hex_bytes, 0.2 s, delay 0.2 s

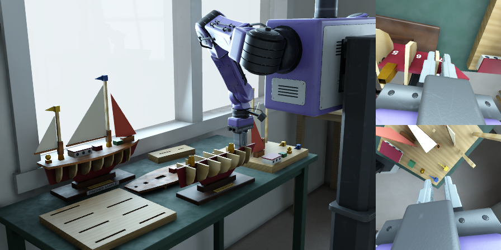R 351 316 1847, 0 100 0, -9 0 100, 24. L 190 483 1573, 0 100 -1, 73 1 69, 16. Base. Camera 598, 0 24 97, 100 2 0

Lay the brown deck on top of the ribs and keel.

800800800800800800BDC8227EB7298008008006A7800800800
